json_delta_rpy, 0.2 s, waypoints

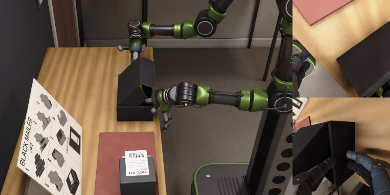R 568 -148 974, 4 72 -69, 3 -70 -72, 20, tips 0 -19 145, 12 18 147, -12 18 147. L 498 95 913, 31 -17 -93, 76 -55 35, 125, tips 0 72 145, 12 -70 147, -12 -70 147. Base. Camera 573 1297 1974, -3 -78 -62, -100 3 1

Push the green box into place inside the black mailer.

{"right": {"position": {"x": 0.0, "y": 1.4, "z": -5.8}, "rotation": {"roll": -0.9, "pitch": 0.3, "yaw": -0.2}, "grip": 0.04, "thumb": {"thumb_x": 0.0, "thumb_y": 8.6, "thumb_z": -2.4}, "index": {"index_x": 0.0, "index_y": 0.1, "index_z": -0.1}, "middle": {"middle_x": 0.0, "middle_y": 0.4, "middle_z": -0.3}}, "left": {"position": {"x": 0.1, "y": 0.1, "z": -3.6}, "rotation": {"roll": 0.2, "pitch": 0.3, "yaw": 0.0}, "grip": 0.98, "thumb": {"thumb_x": 0.0, "thumb_y": -0.8, "thumb_z": 0.2}, "index": {"index_x": 0.0, "index_y": 0.1, "index_z": 0.1}, "middle": {"middle_x": 0.0, "middle_y": 0.1, "middle_z": 0.1}}, "base": {"forward": -0.1, "left": -0.2, "turn_left": 0.0}}
